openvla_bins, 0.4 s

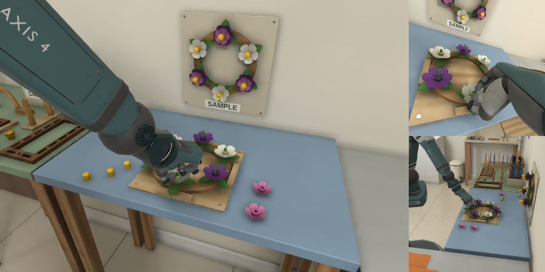R -56 91 555, -17 70 69, 82 -29 49, 3, tips 18 33 106, 18 58 108, 7 44 67. Base. Camera 407, 2 -85 -52

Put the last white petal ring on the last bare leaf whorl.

128 128 128 128 128 128 22 128 124 129 127 132 129 128 128 129 128 128 128
